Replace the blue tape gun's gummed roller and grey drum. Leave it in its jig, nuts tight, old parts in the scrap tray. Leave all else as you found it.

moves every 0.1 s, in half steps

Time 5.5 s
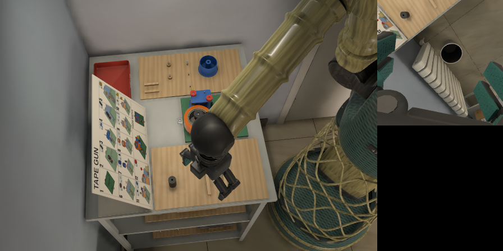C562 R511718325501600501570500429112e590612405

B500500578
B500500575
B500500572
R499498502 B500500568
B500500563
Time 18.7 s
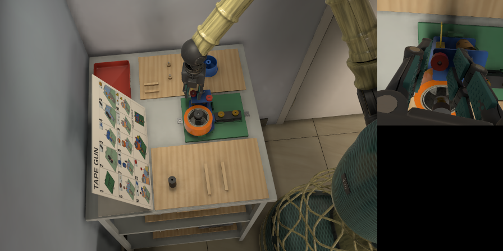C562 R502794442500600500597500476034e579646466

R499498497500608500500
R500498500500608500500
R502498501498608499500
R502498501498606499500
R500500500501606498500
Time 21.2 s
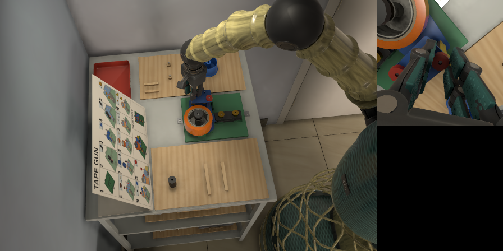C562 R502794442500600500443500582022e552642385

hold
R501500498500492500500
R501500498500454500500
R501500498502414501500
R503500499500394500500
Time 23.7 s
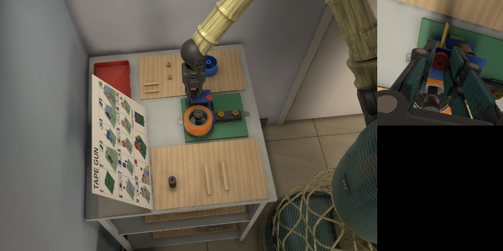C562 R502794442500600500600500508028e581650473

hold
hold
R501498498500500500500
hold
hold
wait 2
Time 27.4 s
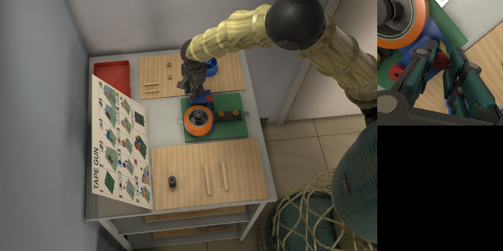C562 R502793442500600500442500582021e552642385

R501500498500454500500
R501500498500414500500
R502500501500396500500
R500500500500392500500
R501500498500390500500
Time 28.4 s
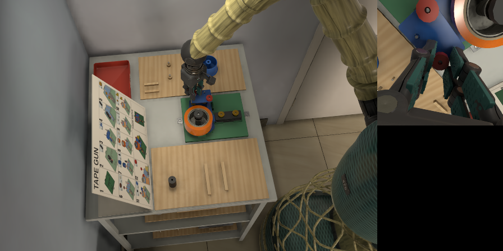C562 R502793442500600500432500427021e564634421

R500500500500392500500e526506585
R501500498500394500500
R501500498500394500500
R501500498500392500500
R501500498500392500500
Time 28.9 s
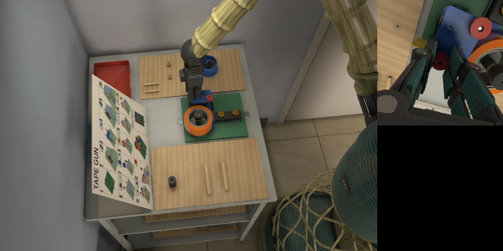C562 R502793442500600500527500404021e571637443

R500500500500394500500e527528587
R500500500500394500500
R501500498500392500500
R501500498500394500500
R501500498500400500500e527546583
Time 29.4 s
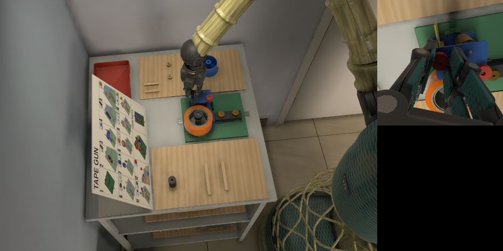C562 R502793442500600501596500474021e578645465

R501500498498430499500
R501500498498462499512
hold
R501500498500498500500
hold
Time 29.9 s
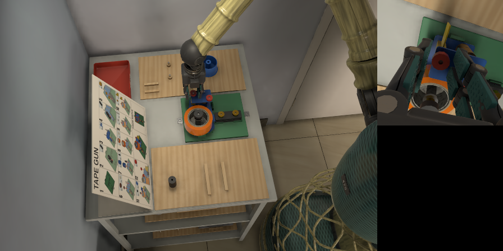C562 R502793442500600500600500509034e581651474

R500500500500508500500
R501500498500546500500
R501498498500586500500
R499496496499604502500
R501498496499608502500
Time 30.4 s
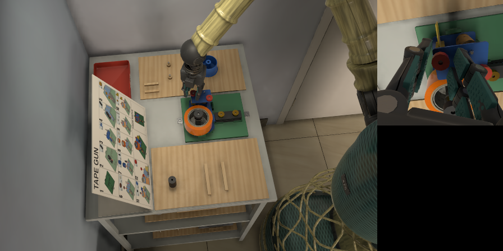C562 R502793442500600500590500456034e577644462

R502500501498608499500
R500498500498606499500e476474427
R500498500500606500500
R501498498500606500500
R501498498500608500500
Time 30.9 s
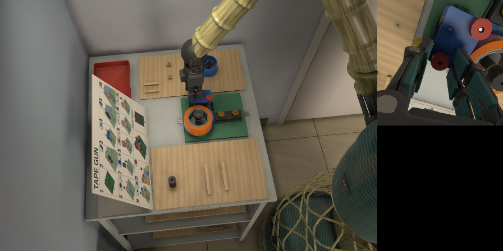C562 R502793442500600500509500400034e570636440

R500500500500606500500
R500500500498606499500
R501500498498606499500
R501500498500608500500
R501498498500606500500e476502428
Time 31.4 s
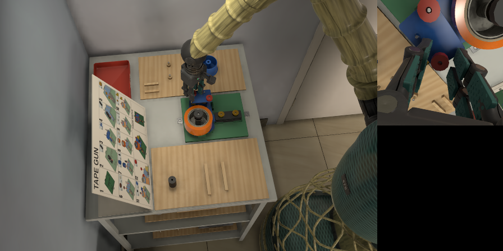C562 R502793442500600500419500441033e563634418

R500498500500606500500
R502500501498606499500
R500500500498606499500
R500500500500606500500
R501500498500608500500
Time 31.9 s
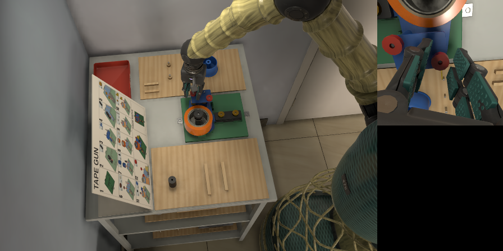C562 R502793442500600500407500538033e556637398

R501500498500602500500
R500500500500572500500
R500500500500536500500
R502498501500514500500
hold
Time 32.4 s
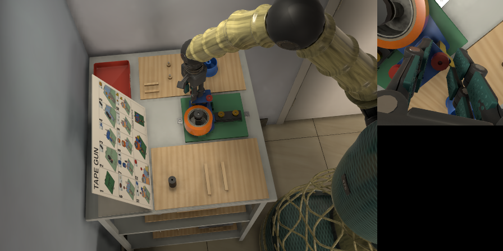C562 R502793442500600500443500582033e552641385

R501500498
R499500497500498500478
R500500500
R502500501500500500500
hold
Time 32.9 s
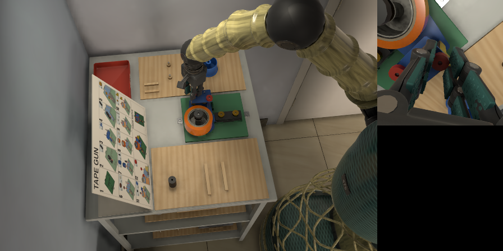C562 R502793442500600500442500582022e552641385

hold
hold
R501500498500454500500
R501500498500408500500
R502500501500392500500
R502500501500392500500
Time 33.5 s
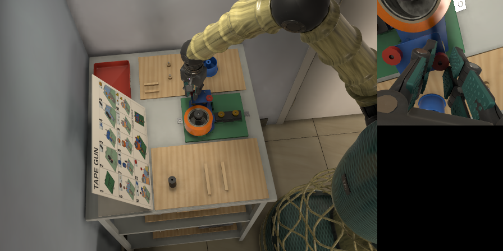C562 R502793442500600500409500541021e556638396

R500498500500392500500e529480588
R500498500500392500500
R500498500500394500500
R500498500500392500500
R499498497500392500500
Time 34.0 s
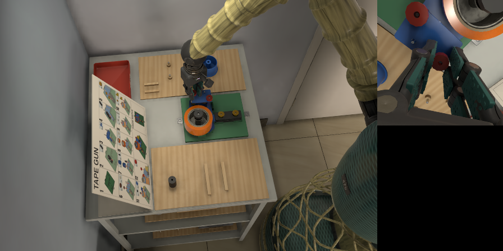C562 R502793442500600501413500451021e563634418

R499498497500394500500
R500498500500394500500
R500498500500394500500
R501498498500394500500e527514583
R501498498500394500500
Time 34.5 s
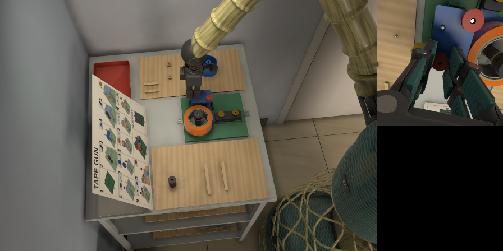C562 R502793442500600500507500400021e570636439

R501498498500392500500
R501498498500394500500
R501498498502394501500e528532586
R501498498500394500500
R501500498500392500500
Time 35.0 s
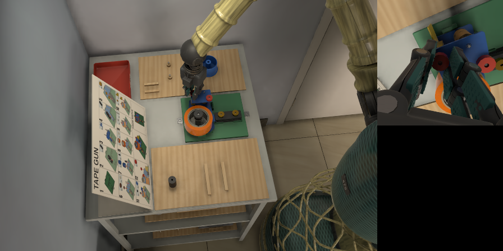C562 R502793442500600501584500445021e577644462

R501498498499398502500
R501498498499430502500
R501498498500462500512
R501498498500484500500
hold
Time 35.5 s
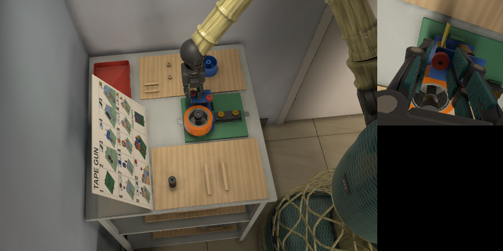C562 R502793442501600501600499509034e581650473

hold
R501500498499508502500
R501500498499546502500
R501500498500586500500
R499498496500604500500e476460428
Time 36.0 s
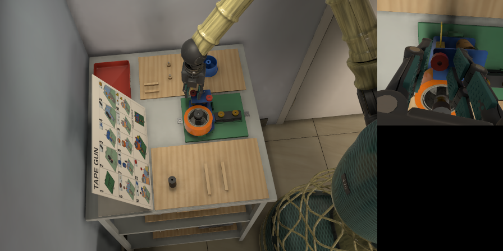C562 R502794442500600500597500475033e579646466

R499498496498608499500
R502498501498608499500
R501498503500606500500
R499498497500606500500
R499498496500608500500
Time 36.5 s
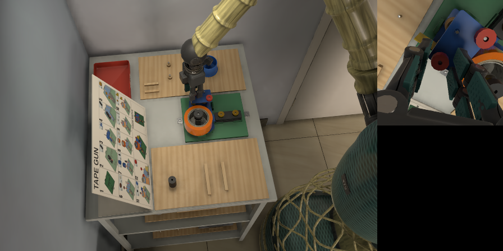C562 R502793442500600500530500404033e572637445

R500500500500608500500
R502500501500606500500
R500500500498606499500
R501498498498606499500
R501500498500606500500
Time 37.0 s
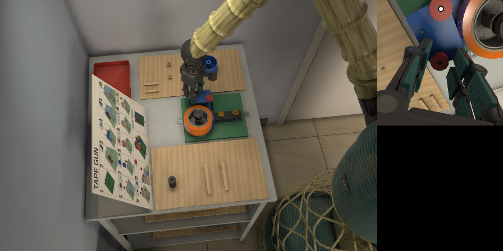C562 R502793442500600500434500425033e565634424

R500500500500608500500
R500500500500606500500
R500498500500606500500e478510429
R501498498500608500500
R503500499498608499500
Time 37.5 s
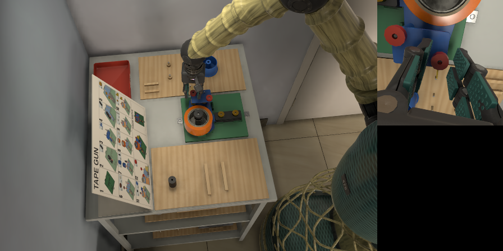C562 R502793442500600500400500508033e558636402

R503500499498606499500
R500500500500600500500
R500500500500570500500
R501500498500538500500
R502500501500516500500
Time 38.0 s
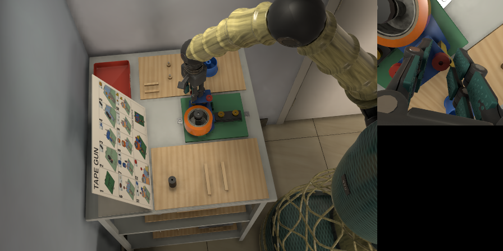C562 R502793442500600500441500581033e553641386

R500500500
hold
R501498498500498500478
hold
hold
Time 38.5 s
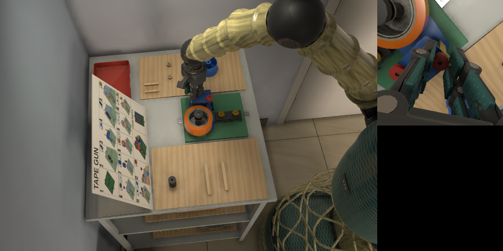C562 R502793442500600500442500582022e553641386

hold
hold
hold
R500500500502458501500
R500500500502414501500
R502500501500398500500
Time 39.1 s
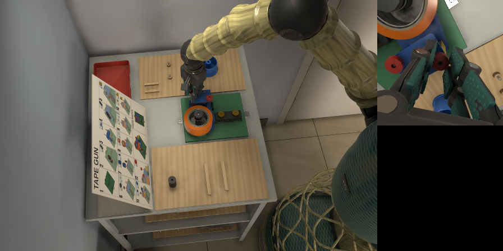C562 R502793442500600500420500560021e554639392

R500498500500398500500
R501498498500398500500
R501498498500398500500
R500498500500398500500
R500498500500398500500
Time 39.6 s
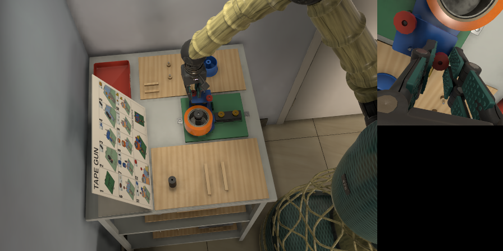C562 R502793442500600501406500467021e561634412

R500498500500400500500
R501498498500398500500
R501498498500398500500e526504580
R501498498500398500500
R500498500500400500500
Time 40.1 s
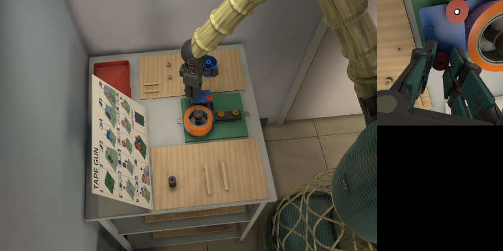C562 R502793442500600500474500403021e568635433

R500498500500398500500
R501498498502400501500
R501498498502398501500
R501500498502398501500
R501500498500400500500e527532583
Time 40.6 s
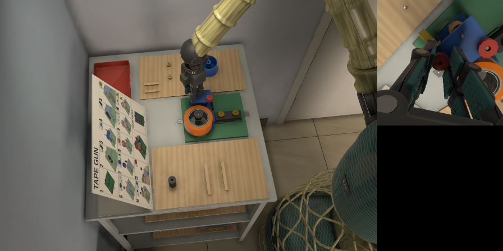C562 R502793442500600500558500418021e575640453

R501498498500400500500
R501498498499398502500
R501498498499398502500
R501498498502404501500e523544569
R501500498500434500500
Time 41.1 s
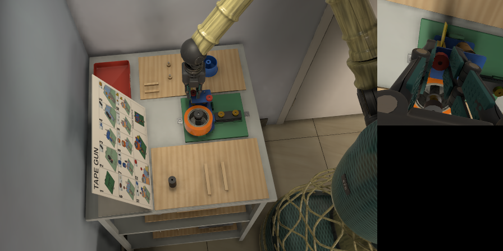C562 R502793442500600500600500510021e582651474

R500500500500464500500
R501494498500486500500
R501490498500496500500
R501486498
R500486500
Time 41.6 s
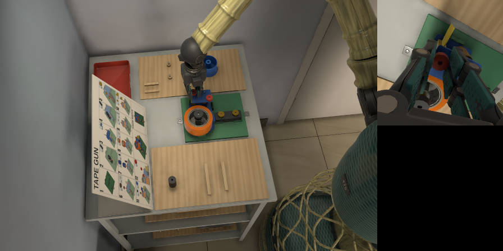C562 R502792442500600500596500526021e584653478

hold
hold
hold
R500484500500502500500
R497472501500506500500
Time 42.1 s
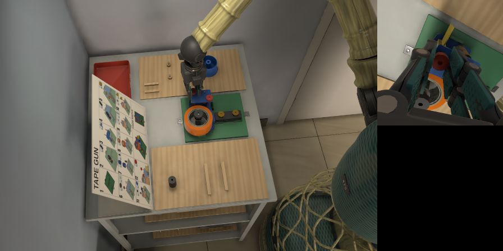C562 R502789442500600500597500526021e585652478

R492472506500516500500
R485480514500528500500
R479494518500534500500
R478504520500536500500
R481510519500536500500
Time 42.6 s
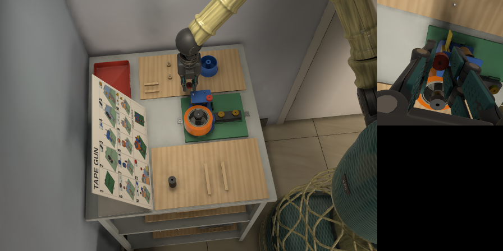C562 R498786446500600500600500500021e585649475

R479510518502536501500
R479510518502536501500e480500485
R479510518500536500500
R480510521500536500500
R478510520499538502500
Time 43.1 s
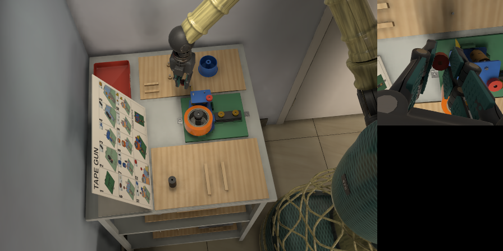C562 R492789452500600500594500466021e579650470

R479512518499538502500
R481514519500536500500
R478518520500536500500
R478524520502536501500
R479530518502536501500
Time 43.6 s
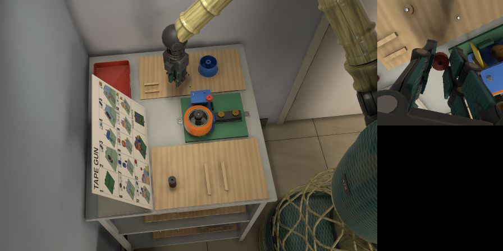C562 R486794458500600500577500436021e571651466

R479530518500536500500
R479532518500536500500
R481536519499536502500
R482540517499534502500
R484546516500528500500
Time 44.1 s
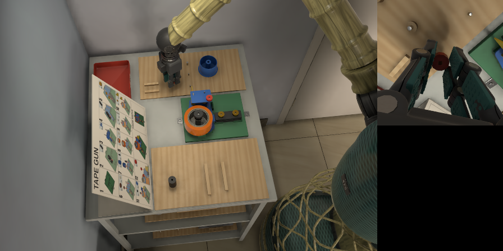C562 R480804463500600500551500414021e562657462

R490550509502518501500
R494550504501508503500
R498536499
R501524498500502500500e491518508
R503512499e496512507
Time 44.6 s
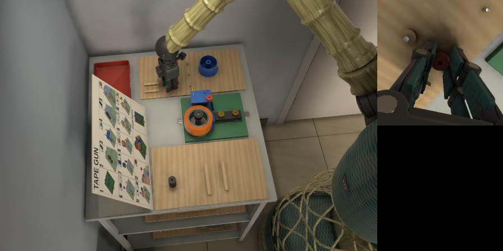C562 R479815464500600500542500409021e555664461

R503506499500500500512e499506504
Re499502502
hold
hold
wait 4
R503498499
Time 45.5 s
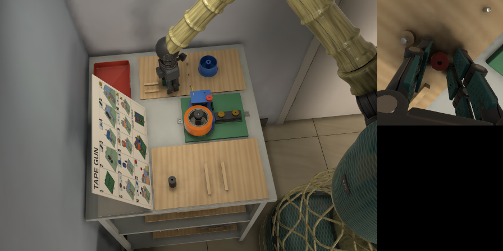C562 R479816464500600500542500409033e555664462

hold
hold
hold
R500484500
R501466498
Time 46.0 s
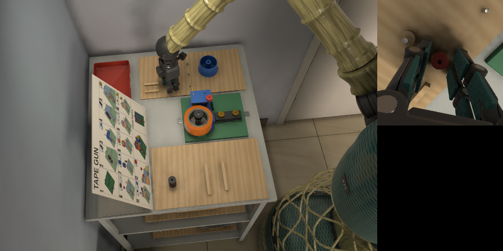C562 R479814465500600500542500409033e556664462

R509442492500508500500
R517428487500518500500
R526430479500526500500
R534442475501532498500
R534450474501536498500
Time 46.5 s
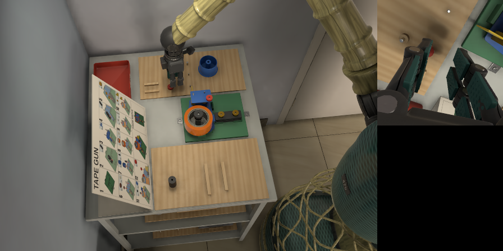C562 R484798460500600500525500403033e564650455

R534456474498538499500
R536464474498538499500
R536472474501536498500
R535480472501536498500
R535484472500536500500
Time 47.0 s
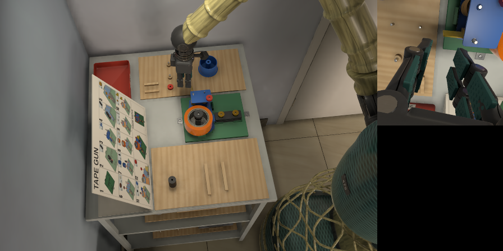C562 R495789453500600500486500401033e570638443

R536486474500536500500
R538486475498536499500
R534488474498536499500
R534488474501538498500
R536488474501536498500
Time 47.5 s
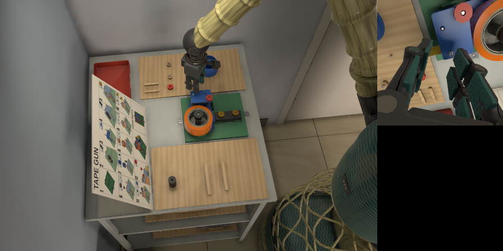C562 R505786446500600500452500412033e573630430

R537488472498536499500
R536488474498536499500
R536488476500536500500
R534488474500536500500
R532488473501536498500
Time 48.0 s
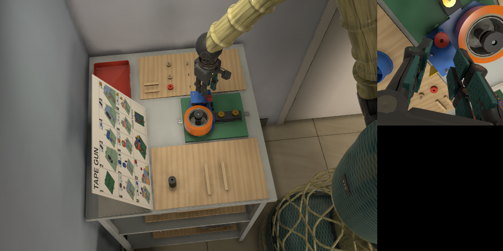C562 R514782439499600500425500434033e577624418

R525492481501526498500
R516496489498516499500
R508498494498508499500
hold
hold
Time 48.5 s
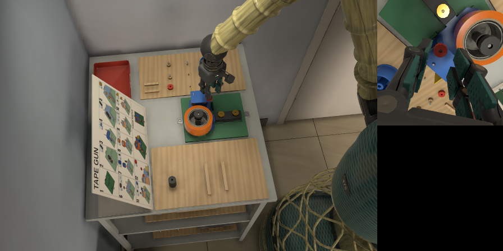C562 R517782436500600500418500442033e579623413

hold
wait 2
R500500500
R500500500
hold
hold
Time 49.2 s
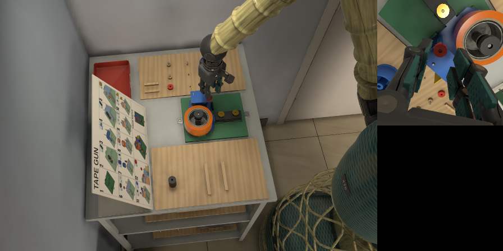C562 R517782436500600500418500442033e579623413

R500514500
R500528500
R498540499
R498544499
R501538498
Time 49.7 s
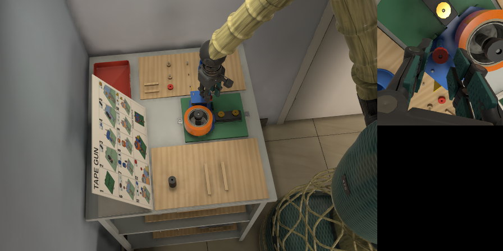C562 R517790437500600500418500442033e573627415

R501526498
R501512498
R500504500
hold
R501500498500500500478
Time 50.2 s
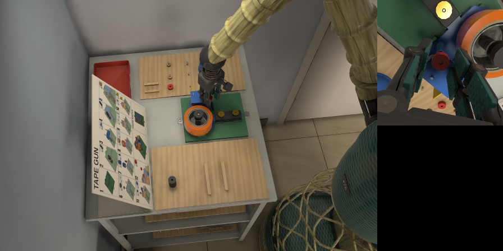C562 R517794437500600500418500442033e570629417

R501500498
hold
hold
hold
hold
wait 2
